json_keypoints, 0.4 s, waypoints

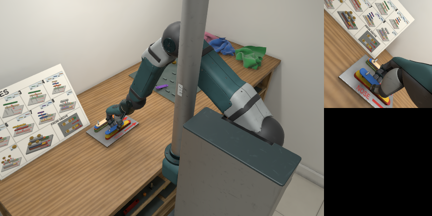R 39 593 50, 2 4 -100, -4 100 4, 15, tips 15 31 124, 23 61 125, 6 61 126. Base. Camera -534 -150 924, 59 49 -64, 66 -75 3
{"arm": {"points": [36.4, 588.3, 170.2, 39.5, 575.5, 49.7, 38.1, 610.0, 50.9], "thumb": [15.2, 31.2, 124.0], "index": [23.1, 60.8, 125.1], "middle": [6.2, 60.8, 125.7]}, "base": [0.0, 0.0, 0.000]}

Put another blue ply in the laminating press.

{"arm": {"points": [35.8, 588.4, 160.2, 39.3, 582.7, 39.9, 38.4, 602.8, 40.7], "thumb": [17.2, 51.2, 117.5], "index": [21.6, 50.2, 121.3], "middle": [5.7, 52.1, 122.2]}, "base": [-0.6, 0.0, -0.001]}
